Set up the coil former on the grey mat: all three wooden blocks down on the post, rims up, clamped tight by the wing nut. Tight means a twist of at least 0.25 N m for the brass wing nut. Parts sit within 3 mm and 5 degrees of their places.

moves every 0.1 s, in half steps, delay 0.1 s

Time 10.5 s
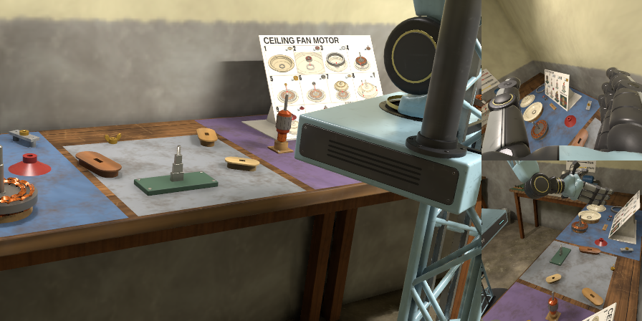C518 R454517628400507503506542591152t500408676i530590678m500590678r470590678e571420575

hold
R498512497500500496500t500503500i500497500m500497500r500497500
R493532493498500489500t500507500i500493500m500493500r500493500
R487558487494502480500t500510500i500490500m500490500r500490500
R483578485492504469500t500510499i500490499m500490499r500490499
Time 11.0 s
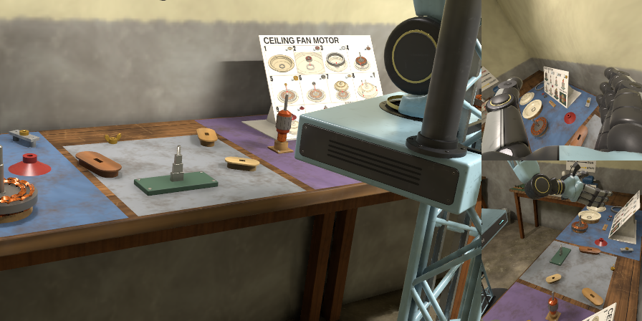C518 R453524626401514503509543590145t500415677i530583679m500583679r470583679e569421575

R482594479491506460500t500509499i500490499m500490499r500490499
R480604477490506454500t500507500i500490500m500490500r500490500
R477610475489508453500t500507500i500490500m500490500r500490500
R476612477490508452500t500507500i500489500m500489500r500489500
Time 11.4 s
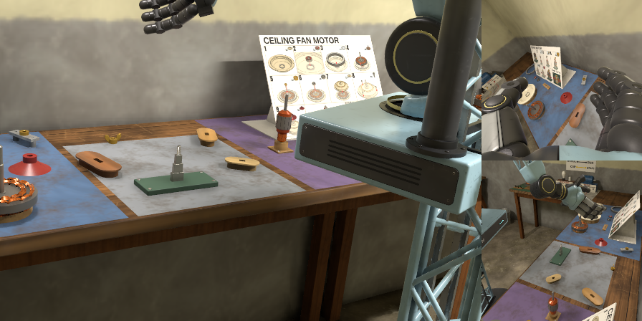C518 R449545622409542505525545586123t500424676i530570678m500570678r470570678e563422576

R476612477492510450500t500507500i500489500m500489500r500489500
R475610476492510450500t500508499i500489500m500489500r500489500
R474610474492512450500t500508499i500495500m500495500r500495500
R475612476493512452500t500509500i500495500m500495500r500495500
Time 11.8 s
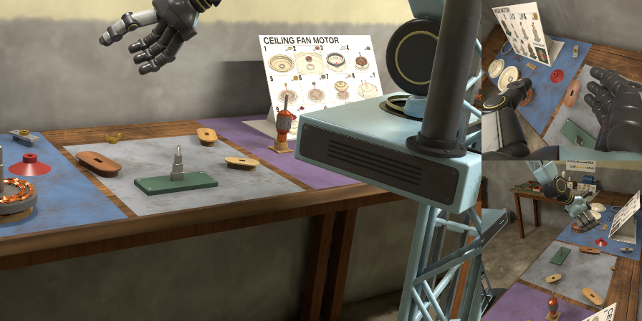C518 R444569617429570507545538580101t500433676i530558678m500558678r470558678e551427580

R479600478496512457500t500509500
R484580482497510466500t500501500i500497500m500497500r500497500
R487562487499508472500t500512500i500491500m500491500r500491500
R486560490498508475500t500501500i500499500m500499500r500499500e473544588
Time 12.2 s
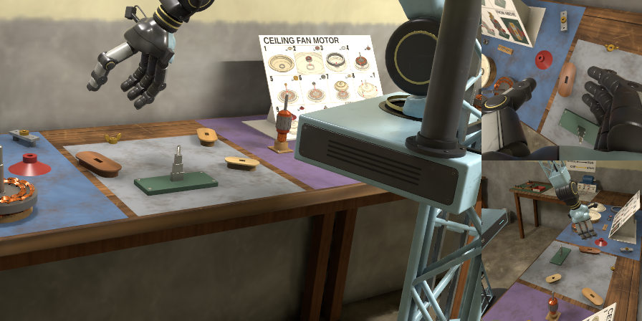C518 R440587613450586509560527576091t500440676i530553678m500553678r470553678e541434592

R482568487497510473500t500504500e459554581
R481576481498510471500e444562564
R485564484498506475500e446554542
R491544489499504484500
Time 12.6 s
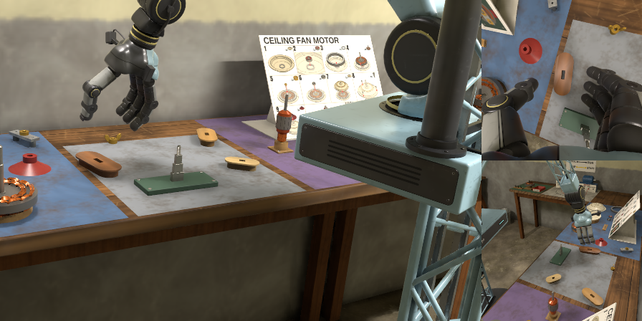C518 R437602611468594511568515571088t500443676i530554678m500554678r470554678e531446605

R497522495
R499508498
hold
hold
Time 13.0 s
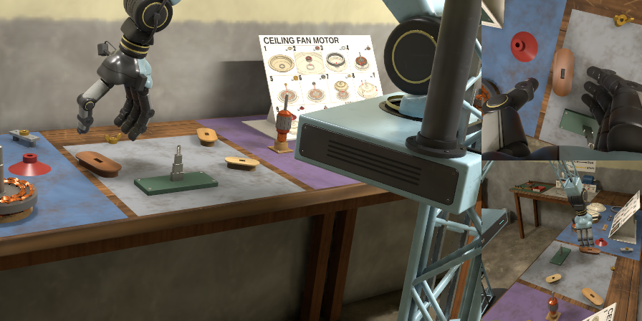C518 R437605610470595511569513571088t500443676i530554678m500554678r470554678e528448605

hold
R496510500498500494500t500501500i500498500m500498500r500498500
R490520504497500488500t500505500i500495500m500495500r500495500
R484536508493500478500
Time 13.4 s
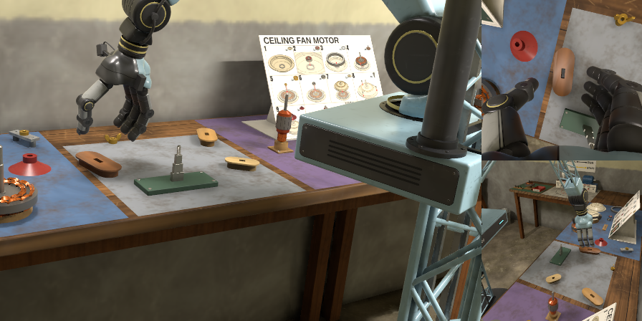C518 R436606610474596510570511570085t500444676i530552678m500552678r470552678e527451609

R481544507492502472500t500505500i500495500m500495500r500495500
R483552506490502469500t500505500i500495500m500495500r500495500
R483556504490500466500t500505500i500495500m500495500r500495500
R489552502491500475500t500505500i500495500m500495500r500495500
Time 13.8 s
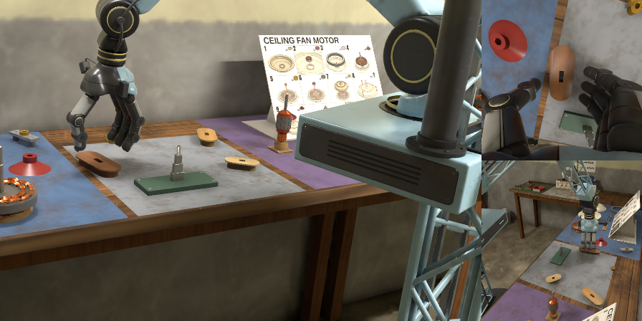C518 R433617612496600504572501569073t500450676i530546678m500546678r470546678e518467622

R494546502496500486500t500505500i500495500m500495500r500495500
R500532500t500505500i500495500m500495500r500495500
R500522500t500505500i500495500m500495500r500495500
R500512500t500505500i500495500m500495500r500495500
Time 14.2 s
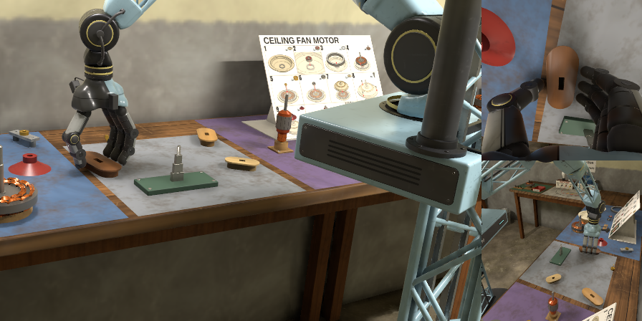C518 R432624612502600502572497569062t500455676i530541678m500541678r470541678e513475624

Rt500505500i500495500m500495500r500495500
Rt500505500i500495500m500495500r500495500
Rt500501500i500495500m500495500r500495500
Rt500502500i500499500m500499500r500499500
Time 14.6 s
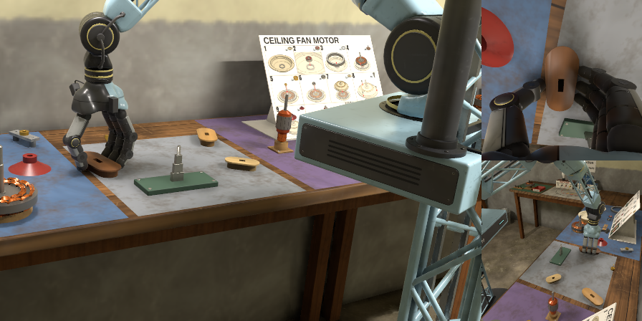C518 R432625612502600502572497569055t500458676i530536678m500536678r470536678e513475624

Rt500507498i500498499m500498499r500498499
Rt500512497i500497499m500497499r500497499
Rt500513497i500495499m500495499r500495499
R500494500i500494499m500494499
R500476500500498500500t500511498r500494499
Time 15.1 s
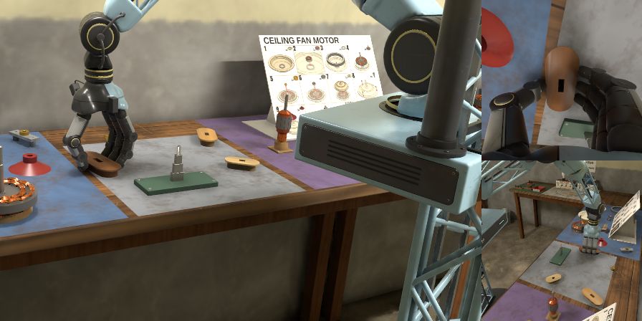C518 R432625612502600502572497569054t500460675i530537678m500537678r470536678e513475624

R503452501500492500500e520470494
R510432496500474500500e535460499
R519420493500456500500e549456507
R534418490497442499500e562454512
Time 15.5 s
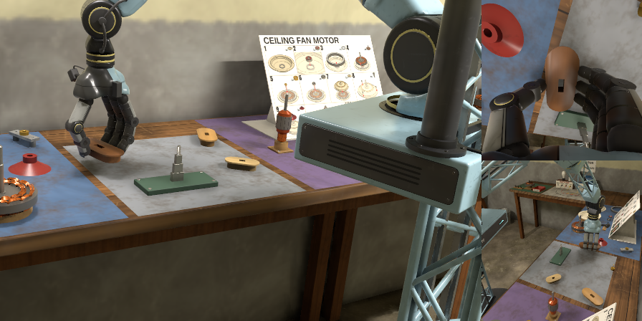C518 R434612611501600503559497581054t500460675i530536678m500536678r470536678e520468624

R546420487497436499500
R562438482497434499500
R576456478500434500500
R586478476500434500500
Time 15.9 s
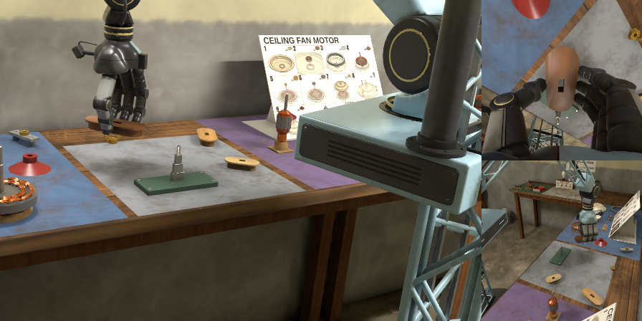C518 R446599607500600503516498599054t500460675i530536678m500536678r470536678e534458626

R589492472499432498500
R589502472499434498500
R590506474499436498500e554482513
R585506474499442498500e547484510
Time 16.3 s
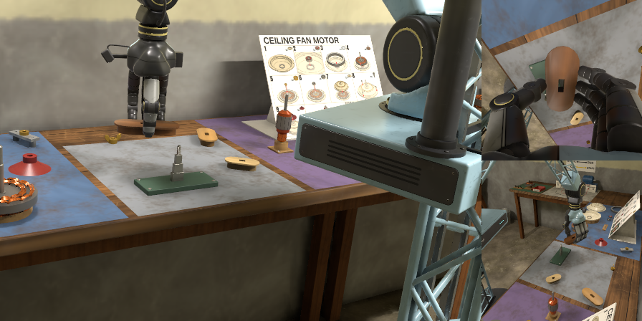C518 R464599602498600503469497595054t500460675i530536678m500536678r470536678e547453629

R573506477499450498500e540488507
R556506483499468498500
R542504488499484498500
R525502494
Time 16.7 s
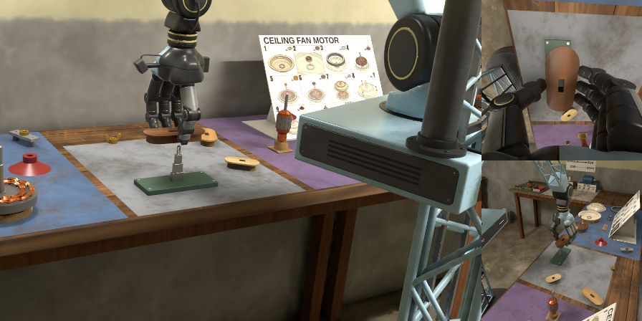C518 R477600598498600503446497584053t500460675i530536678m500536678r470536678e554450629

hold
hold
hold
hold
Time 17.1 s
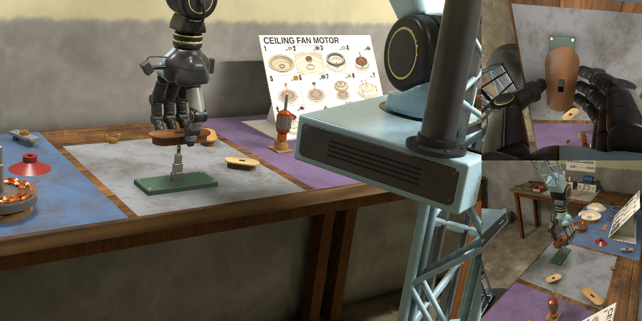C518 R478600598499600502446497584053t500460675i530536678m500536678r470536678e554450630

hold
R499504498
R499508498503498501500
R500510500
R500510500
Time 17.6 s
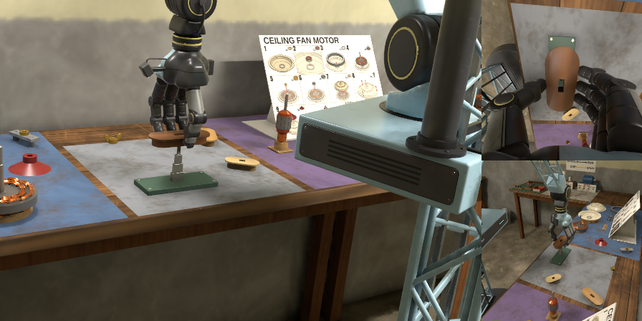C518 R478601598499600504445496583053t500460675i530536678m500536678r470536678e553450629

R500510500
R500512500
R500510500
R500510500
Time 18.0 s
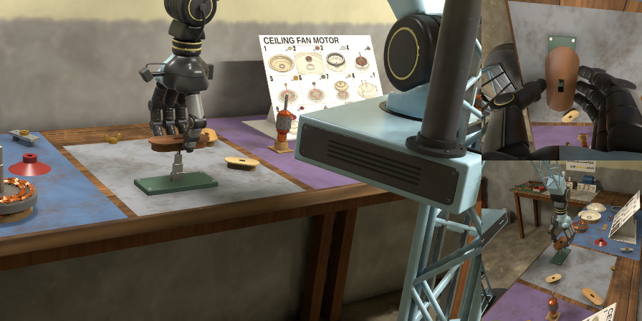C518 R478604598498600504445496583053t500460675i530536678m500536678r470536678e551451630

R500510500
R500512500
R500512500
R500510500
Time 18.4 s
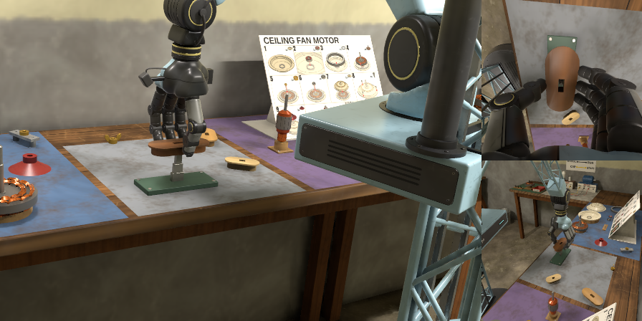C518 R478606598499600504445496583053t500460675i530536678m500536678r470536678e549453631

R500510500
R502510499
R500512500
R500512500
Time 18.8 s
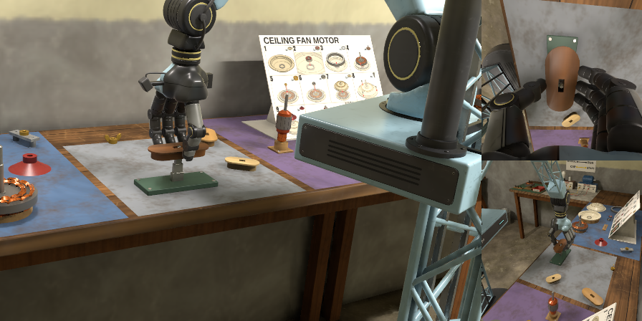C518 R478609598499600504445496583053t500460675i530536678m500536678r470536678e548454631

R500512500
R500510500
R500510500
R500510500
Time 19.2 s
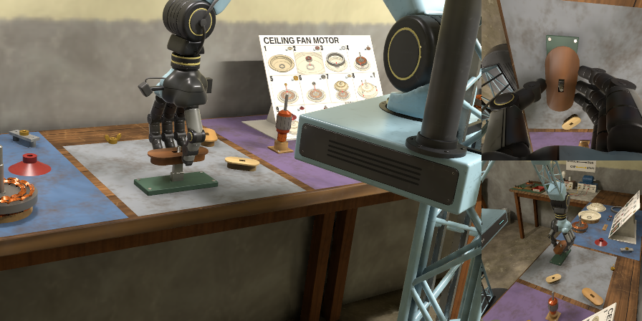C518 R478611598498600504445496583053t500460675i530536678m500536678r470536678e546456632

R502510499
R503510501
R501512502
R500512500
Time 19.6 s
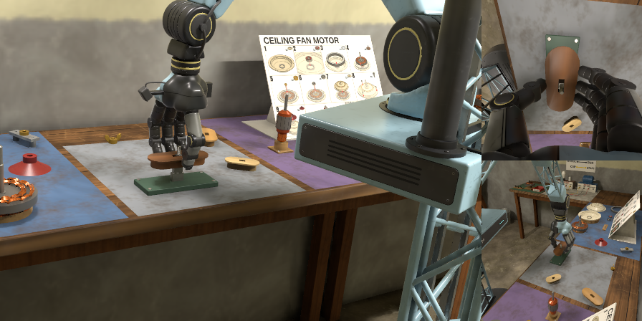C518 R478614598498600504445496583053t500460675i530536678m500536678r470536678e545457632

R499512498
R500510500
R500510500
R500510500
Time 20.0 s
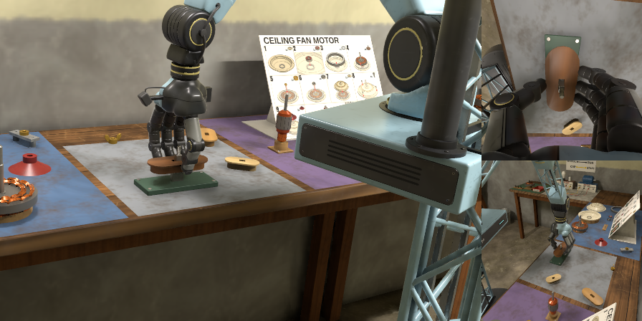C518 R478616598498600504445496583053t500460675i530536678m500536678r470536678e543458633

R500512500
R500512500
R500510500
R502510499
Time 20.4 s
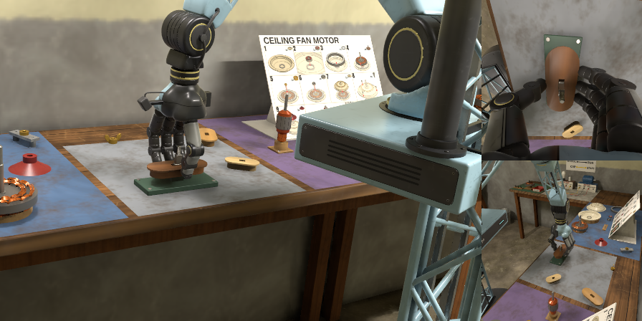C518 R478618598498600504445496583053t500460675i530536678m500536678r470536678e541460633

R502512499
R500512500
R500510500
R500510500
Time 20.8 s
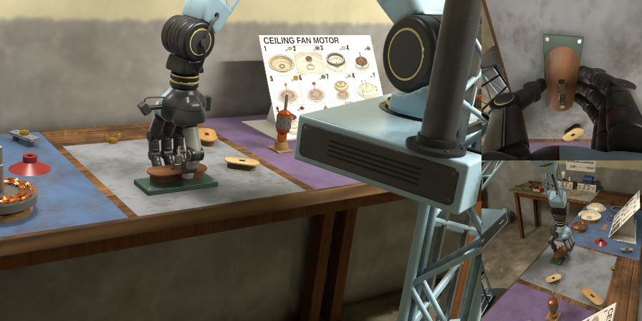C518 R478621598498600504445496583053t500460675i530536678m500536678r470536678e540461634

R502510499
R500510500
R500506500
R500498500
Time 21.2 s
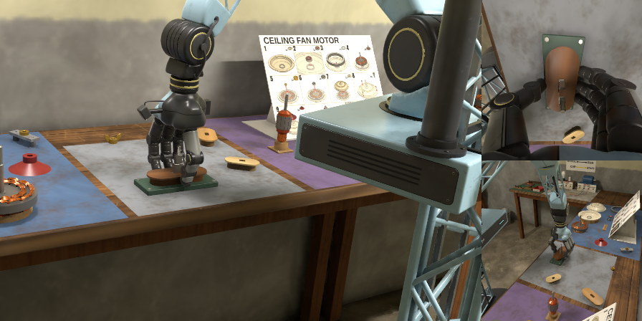C518 R478622598498600504445496583053t500460675i530536678m500536678r470536678e538462634

hold
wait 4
Rt500508499i500495499m500495499r500495499
R500494500t500503500i500498500m500498500r500498500
R501478502t500499500i500501500m500501500r500501500
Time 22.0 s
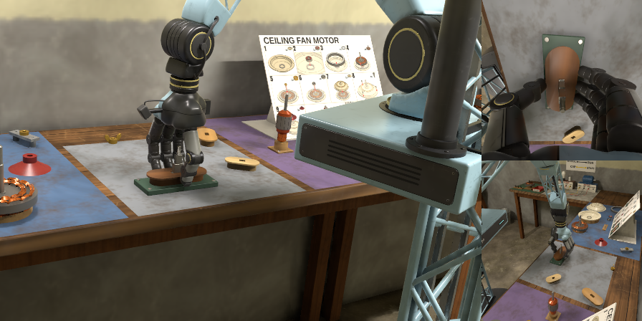C518 R478622598498600504445496583054t500459676i530537678m500536678r470536678e539462634

R502456503
R503428508501492502500i500501500m500501500r500501500
R502410515505482504500t500499500i500501500m500501500r500501500
R506406536510464505500t500498500i500503500m500503500r500503500
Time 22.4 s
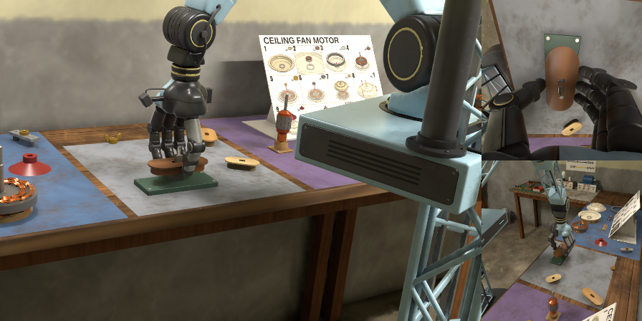C518 R478611599497600504442495581057t500458676i530538678m500538678r470538678e549454631

R514416560516450506500t500494500i500507500m500507500r500507500
R518448588518442505500t500491500i500510500m500510500r500510500
R520480606519440504500t500491500i500510500m500510500r500510500
R521502615521440503500
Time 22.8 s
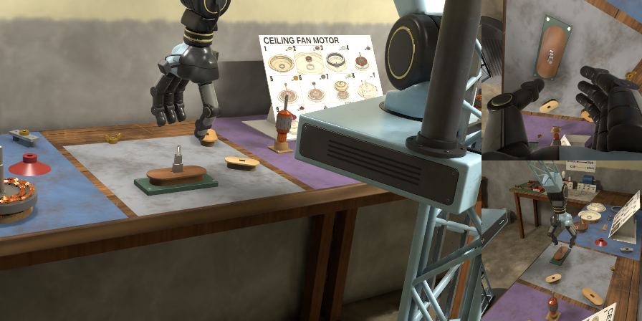C518 R481597613490599513418484555070t500452676i530545678m500545678r470545678e566447630

R523508614524442504500
R524508613527442502500
R523508614528442499500
R522510616528446499500
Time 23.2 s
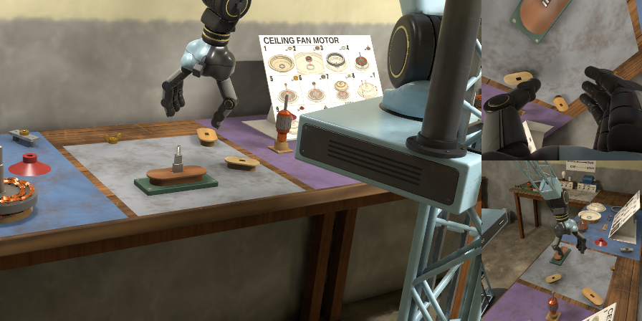C518 R485598636481595524404477514079t500448676i530550678m500550678r470550678e576447634

R523514618525452498500
R523518618518468498500
R522520616512484500500
R519520604e526530533
